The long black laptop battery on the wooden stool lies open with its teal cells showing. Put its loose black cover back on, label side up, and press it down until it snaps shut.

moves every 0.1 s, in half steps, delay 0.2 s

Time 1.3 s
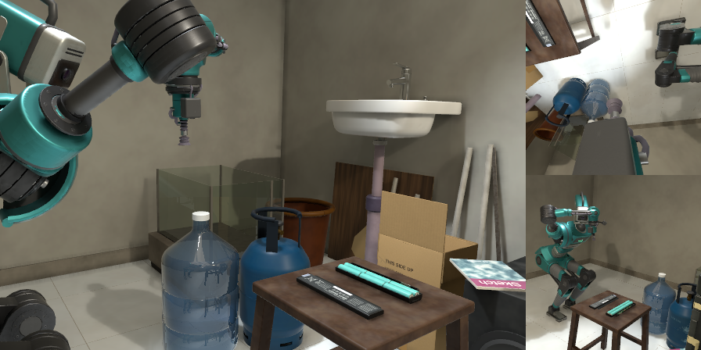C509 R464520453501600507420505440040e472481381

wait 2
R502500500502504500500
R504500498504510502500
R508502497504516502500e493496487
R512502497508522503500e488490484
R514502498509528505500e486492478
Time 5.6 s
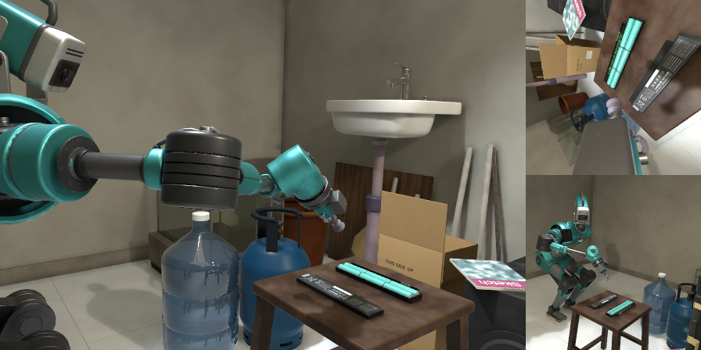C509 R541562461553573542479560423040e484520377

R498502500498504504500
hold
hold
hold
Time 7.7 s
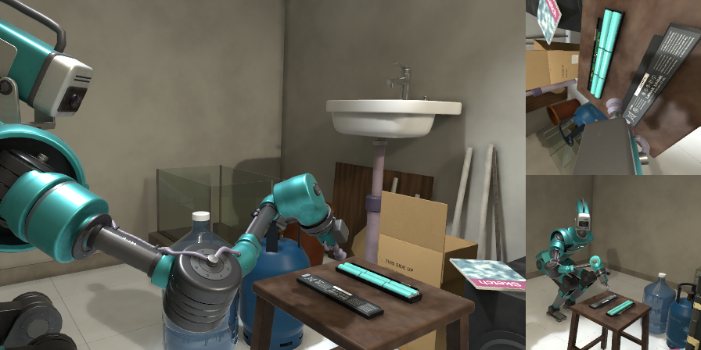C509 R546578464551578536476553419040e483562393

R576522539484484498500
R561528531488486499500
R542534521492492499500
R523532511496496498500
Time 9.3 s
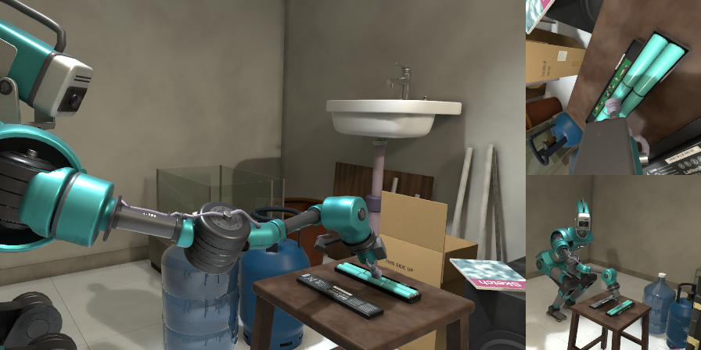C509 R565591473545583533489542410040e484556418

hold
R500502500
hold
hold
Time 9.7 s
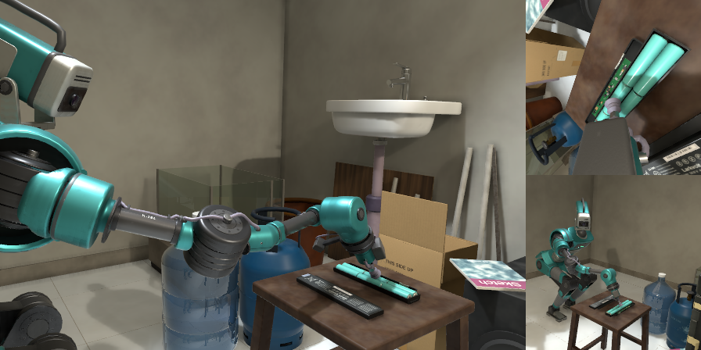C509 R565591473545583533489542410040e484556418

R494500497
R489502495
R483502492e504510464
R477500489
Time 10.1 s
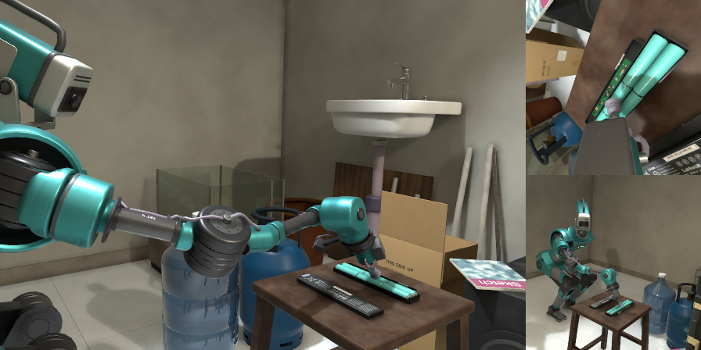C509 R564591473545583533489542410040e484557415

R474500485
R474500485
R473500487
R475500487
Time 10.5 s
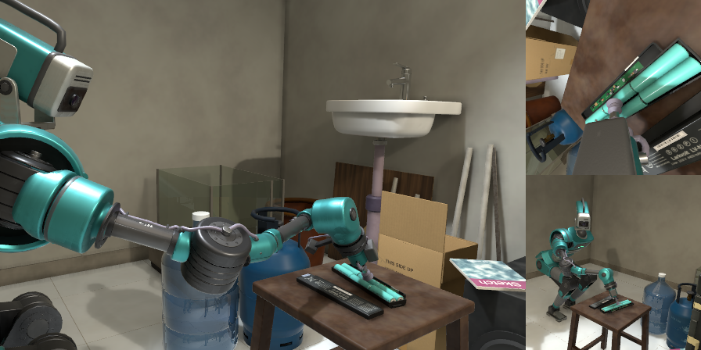C509 R559591470546583533489542410040e484561406

R481500490
R487502492
R492500497
hold
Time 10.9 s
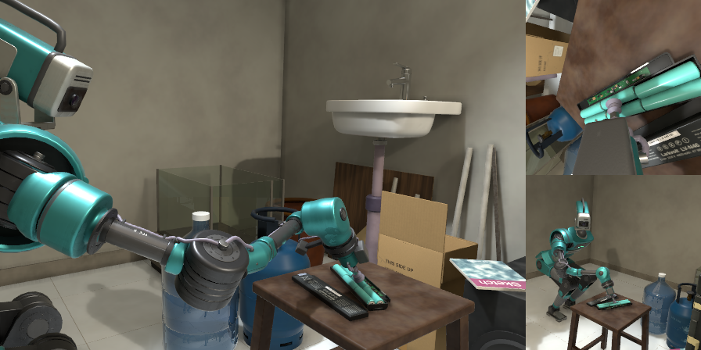C509 R554591468546583533489542410040e483563400

hold
R500502500
hold
hold
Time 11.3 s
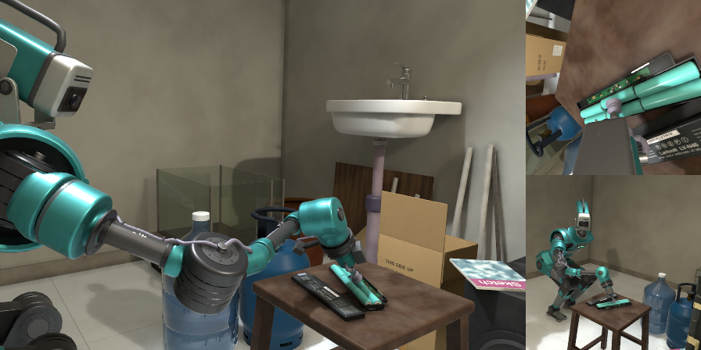C509 R553591467545583533489542410040e483563400

hold
hold
hold
hold
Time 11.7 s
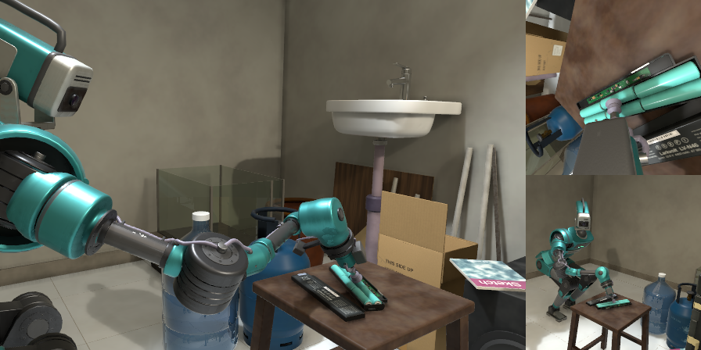C509 R553591467545583533489542410040e483563400

hold
hold
hold
hold
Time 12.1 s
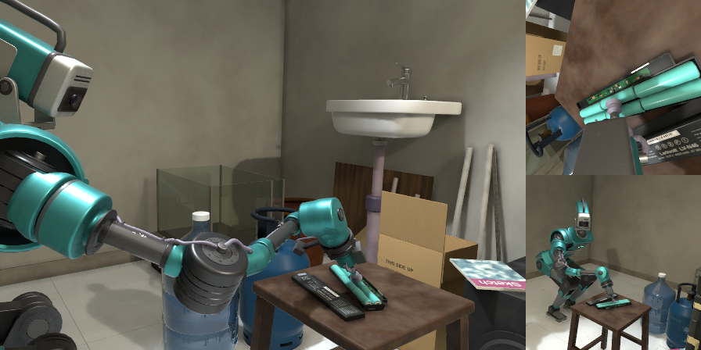C509 R553591467545583533489542410040e483563400

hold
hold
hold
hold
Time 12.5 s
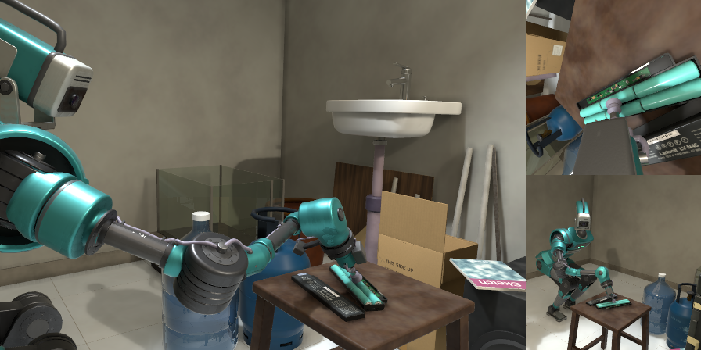C509 R553591467545583533489542410040e483563400

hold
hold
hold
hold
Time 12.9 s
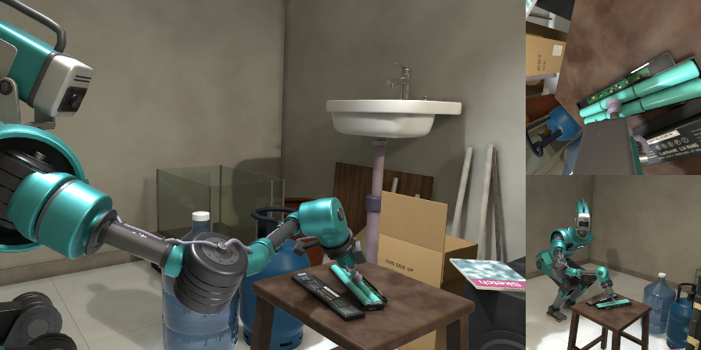C509 R553591467545583533489542410040e483563400

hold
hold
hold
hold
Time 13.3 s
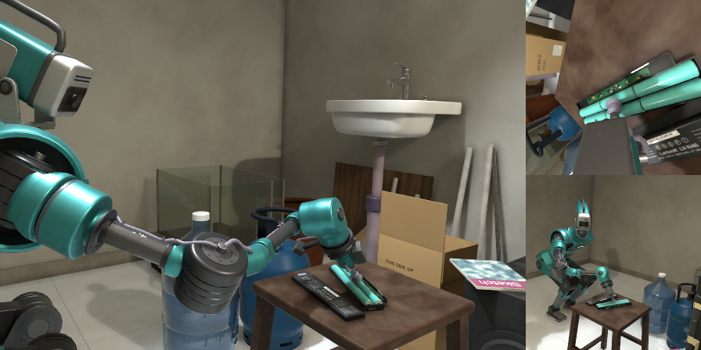C509 R553591467545583533489542410040e483563400

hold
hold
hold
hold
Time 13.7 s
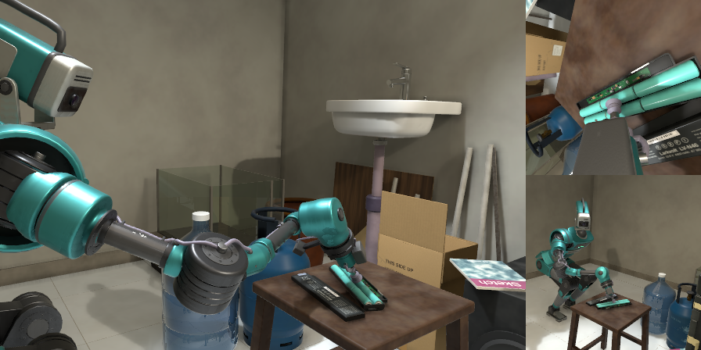C509 R553591467545583533489542410040e483563400

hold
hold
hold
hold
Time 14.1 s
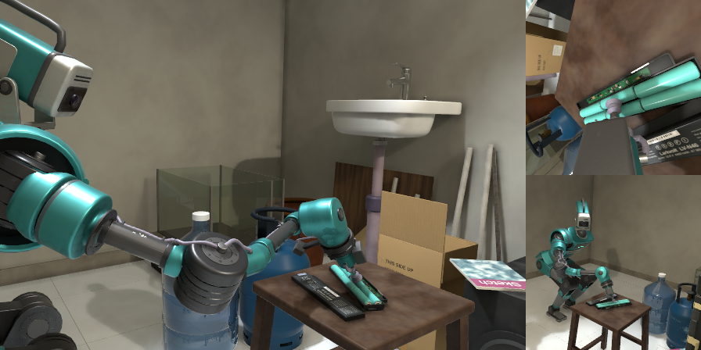C509 R553591467545583533489542410040e483563400

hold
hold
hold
R500488500498496502500
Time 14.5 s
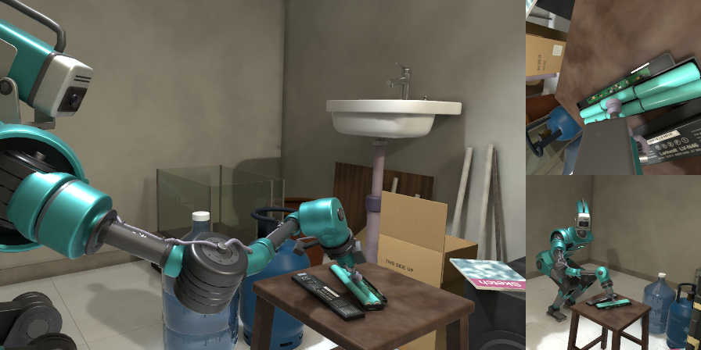C509 R553591467545583533489542410040e483563400

R500476500494490503500
R496472498489482507500
R491474495485476508500
R485484488485474508500
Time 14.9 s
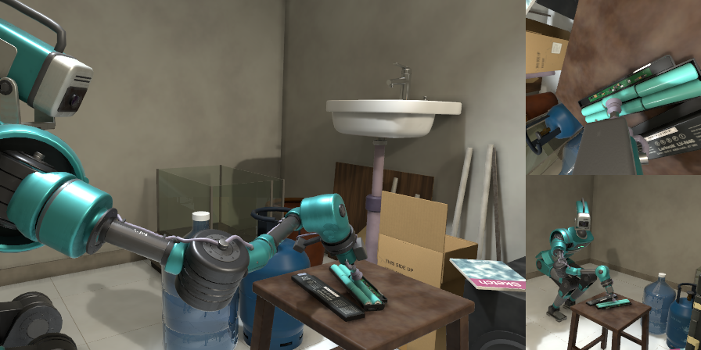C509 R553588467542585533493539408040e484560401

R480494486483474508500
R478498485483472510500
R476502483483472510500
R476502481483472510500
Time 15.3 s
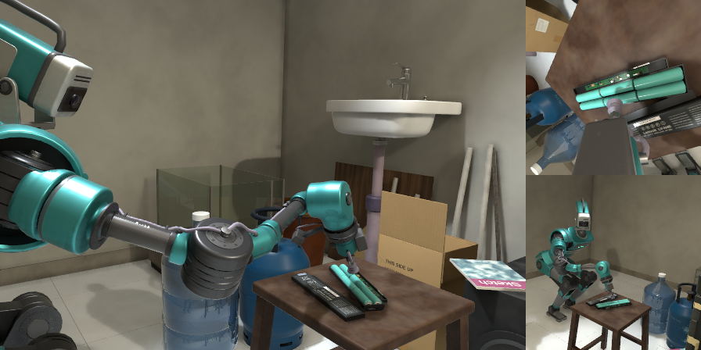C509 R549585465530591529510527404040e486556400

R476502483483472510500
R478502485483472510500
R478502485483474510500
R476502483483474510500
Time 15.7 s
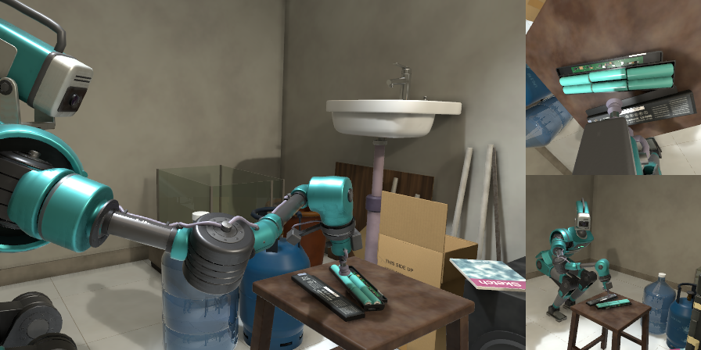C509 R544586461517596521531515406040e486554399

R476502483483472508500
R478504483483472508500
R478506485483472510460e504488502
R479512488483474510500
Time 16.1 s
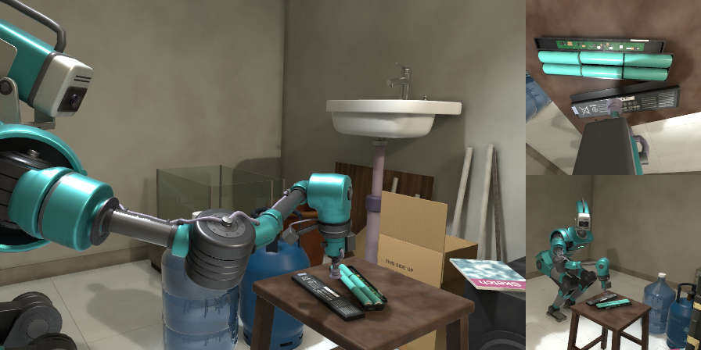C509 R539586457507599511550506413040e487553399

R483518488485478506500
R491526493491486505500
R498528498496494504500
R500522500
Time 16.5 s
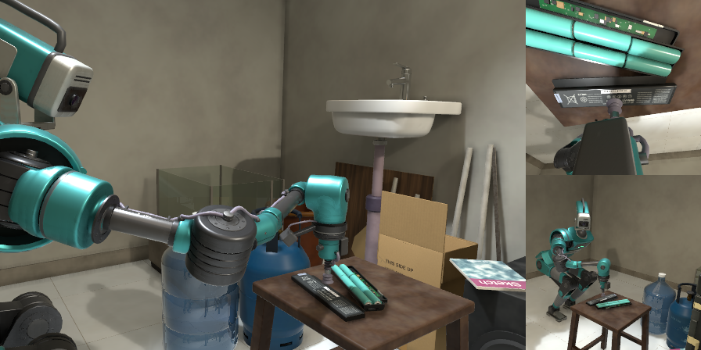C509 R535589455501600501562501422000e487552400

R500512500
R500506500
hold
hold
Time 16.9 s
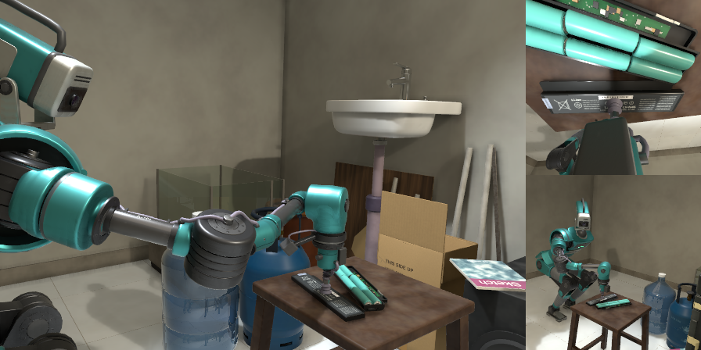C509 R535593455500600500563500423000e486554400

hold
hold
hold
hold
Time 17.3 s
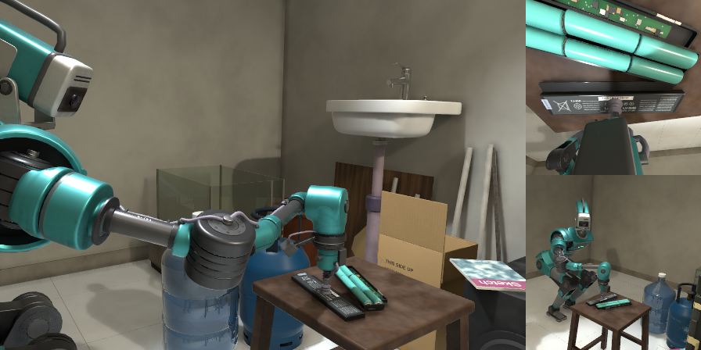C509 R535593455500600500563500423000e486554400

hold
hold
hold
hold
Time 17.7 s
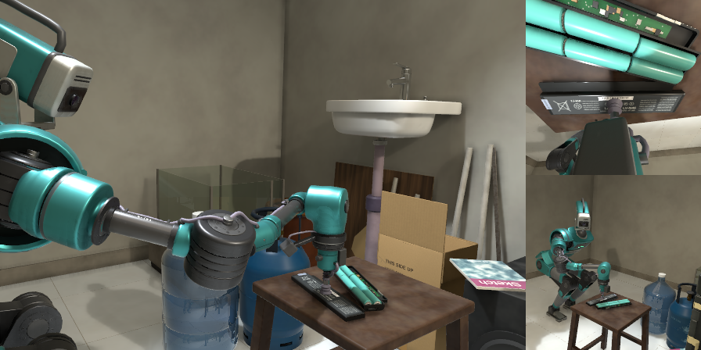C509 R535593455500600500563500423000e486554400

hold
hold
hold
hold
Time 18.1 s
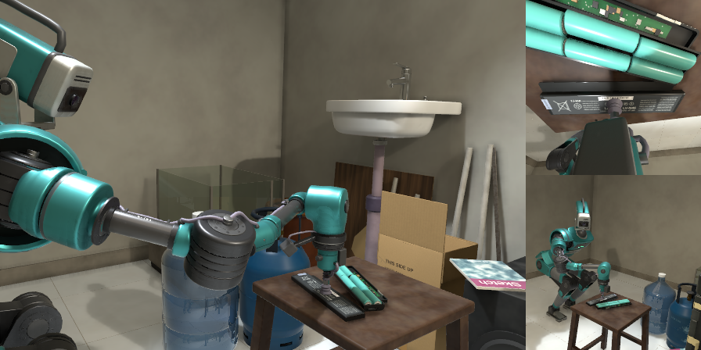C509 R535593455500600500563500423000e486554400

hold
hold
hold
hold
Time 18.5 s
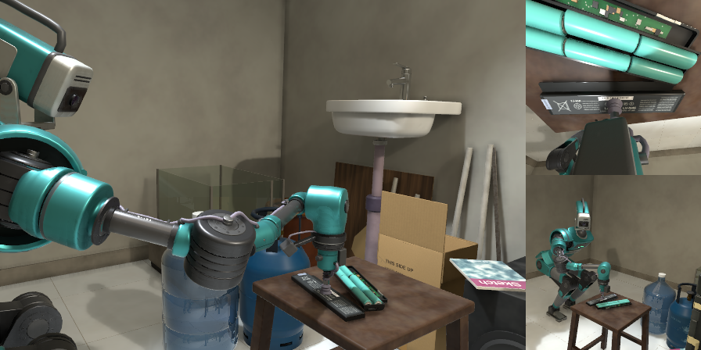C509 R535593455500600500563500423000e486554400

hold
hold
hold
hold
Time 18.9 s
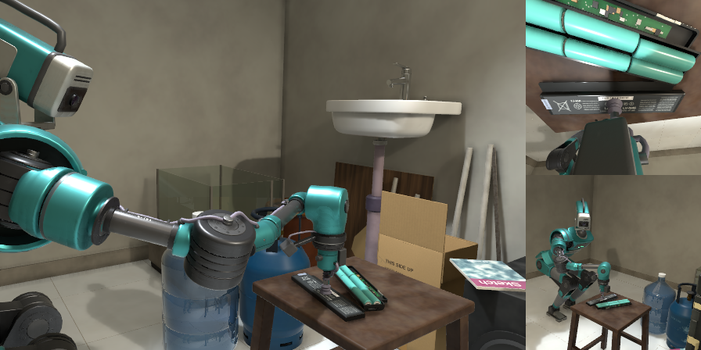C509 R535593455500600500563500423000e486554400

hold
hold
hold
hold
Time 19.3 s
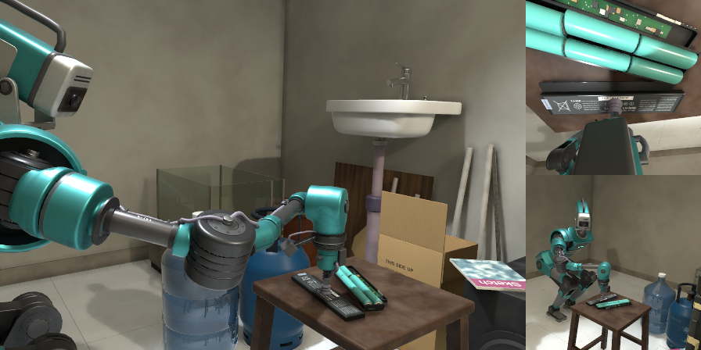C509 R535593455500600500563500423000e486554400

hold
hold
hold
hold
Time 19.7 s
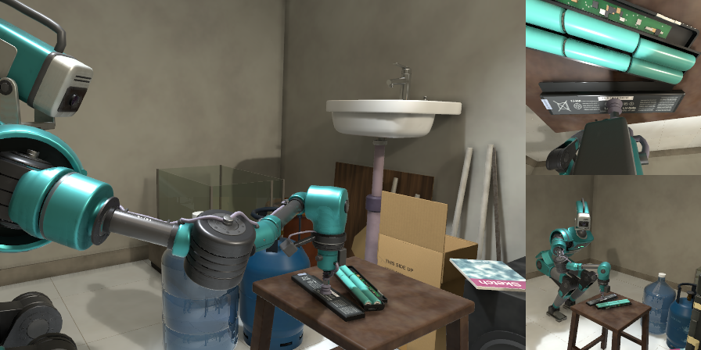C509 R535593455500600500563500423000e486554400

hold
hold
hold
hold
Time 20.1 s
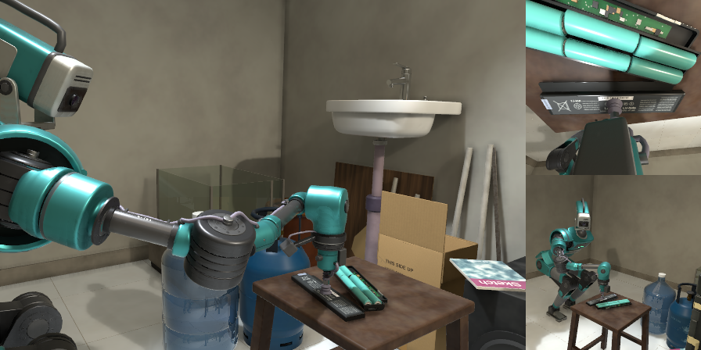C509 R535593455500600500563500423000e486554400

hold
R500502500
R500506500
hold
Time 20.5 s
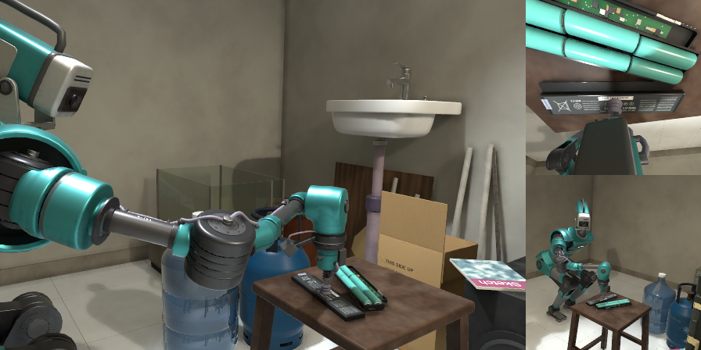C509 R535593455500600500563500423000e486554400

hold
hold
hold
hold
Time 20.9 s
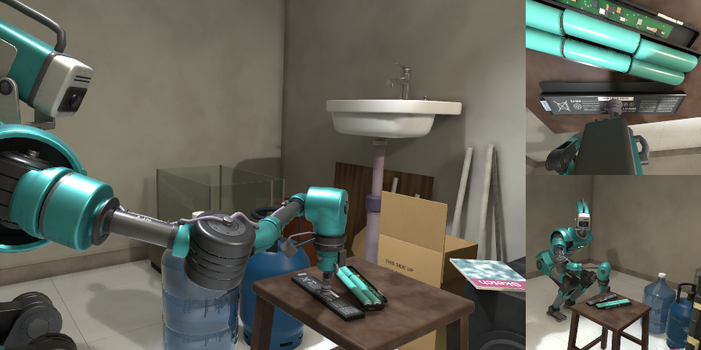C509 R535594455500600500563500423000e486554400

hold
R500504500
R500506500
R500506500
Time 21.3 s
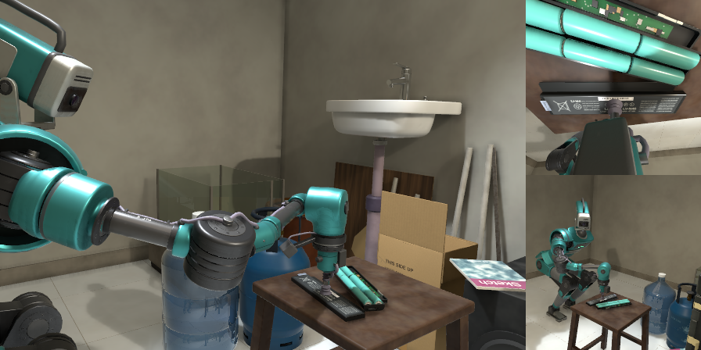C509 R535594455500600500563500423000e486554400

hold
hold
hold
hold
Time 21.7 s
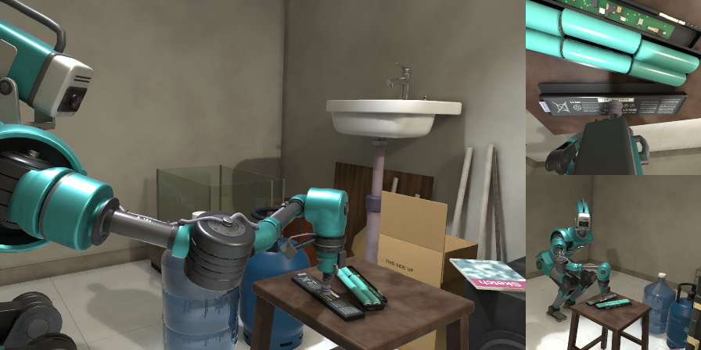C509 R535595455500600500563500423000e486554400

hold
R500506500
R500508500
R500508500
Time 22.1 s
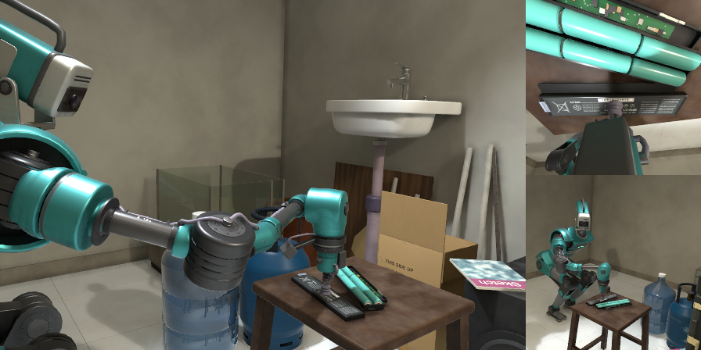C509 R535595455500600500563500423000e486554400

hold
hold
hold
R500498500
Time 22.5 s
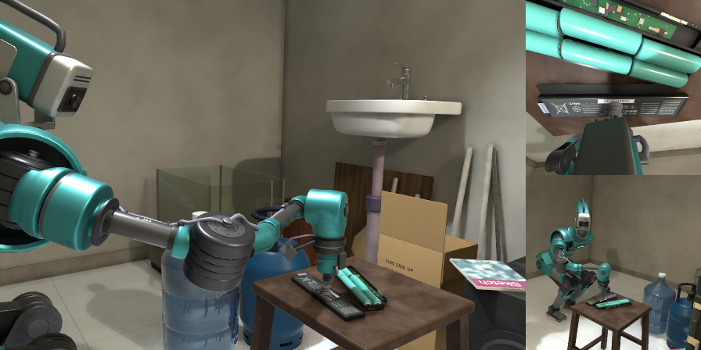C509 R535595455500600500563500423000e486555401

R500492500
R500486500
R498482500
R498480498
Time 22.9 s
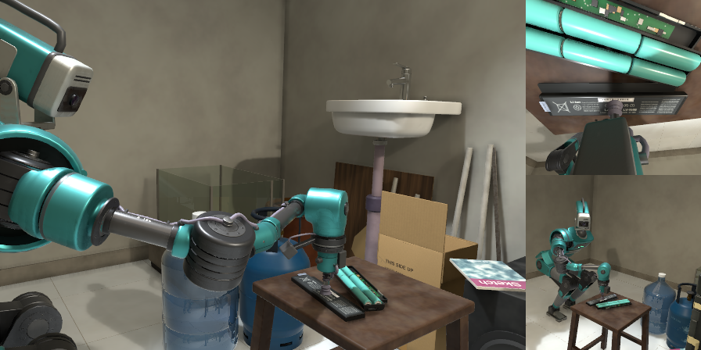C509 R535594455500600500563500423000e486554400

R498484498
R498490500
hold
hold
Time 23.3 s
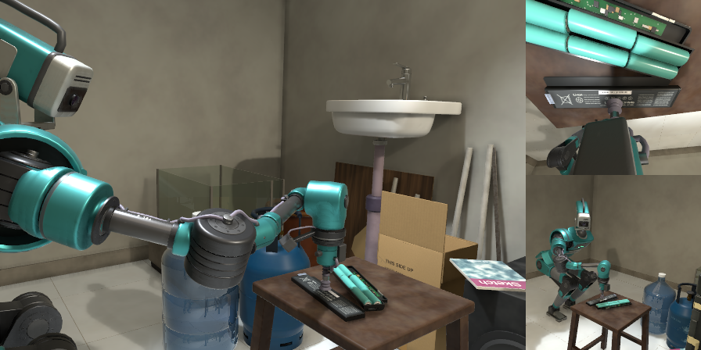C509 R534591454500600500563500423000e487553400

hold
hold
hold
hold
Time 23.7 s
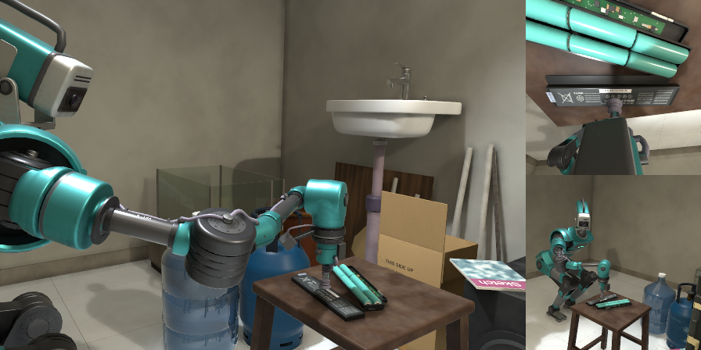C509 R534590454500600500563500423000e487553400

hold
hold
hold
hold
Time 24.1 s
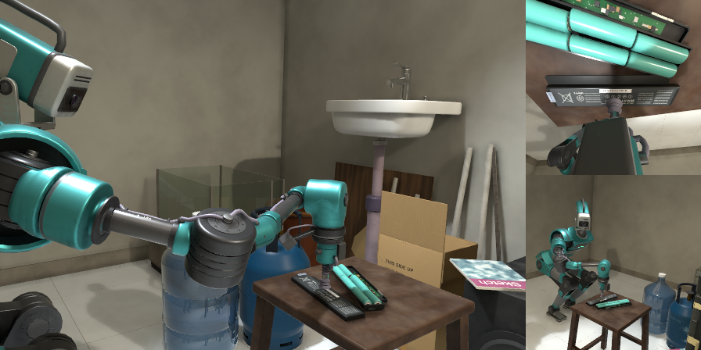C509 R534590454500600500563500423000e487553400

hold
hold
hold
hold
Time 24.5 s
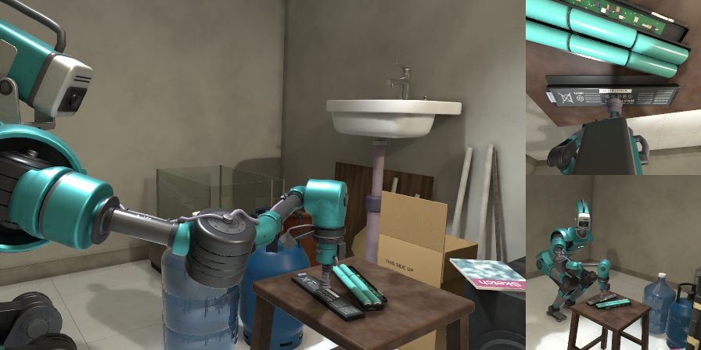C509 R534590454500600500563500423000e487553400

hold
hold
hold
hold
